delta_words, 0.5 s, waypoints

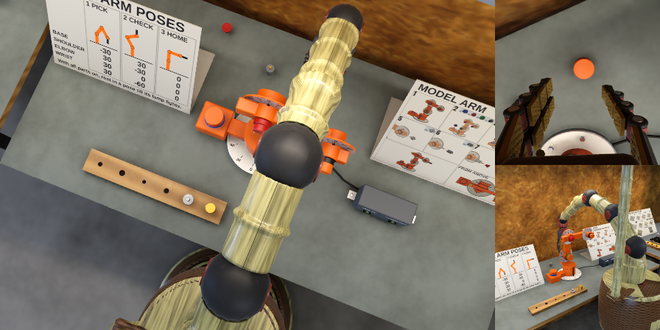R 201 1303 477, -1 100 0, 76 0 -65, 65. Base. Camera 1417, 0 99 17, 100 0 0

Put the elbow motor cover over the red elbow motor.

R right 19 down 52 away 1 tipaway 0 B500500500
